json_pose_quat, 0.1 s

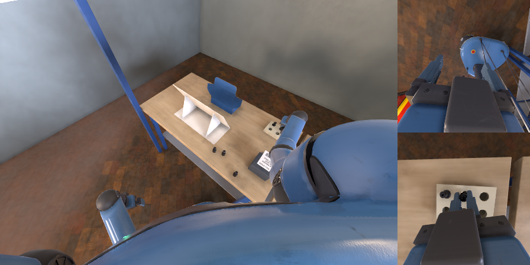R 467 -762 77, 32 -36 -88, -75 -66 0, 17. L 269 282 49, 0 0 -100, 0 -100 0, 94. Base. Head -17 56. Camera 98 -22 839, 53 -16 -83, -29 -96 0
{"right": {"position": [0.467, -0.762, 0.077], "rotation": [0.100, 0.883, -0.399, 0.225], "gripper": 0.017}, "left": {"position": [0.269, 0.282, 0.049], "rotation": [0.000, -1.000, 0.000, 0.000], "gripper": 0.094}, "base": [0.000, 0.000, 0.000], "head": [-0.299, 0.978]}

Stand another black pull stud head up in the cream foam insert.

{"right": {"position": [0.467, -0.762, 0.070], "rotation": [0.100, 0.883, -0.399, 0.226], "gripper": 0.000}, "head": [-0.296, 0.978]}
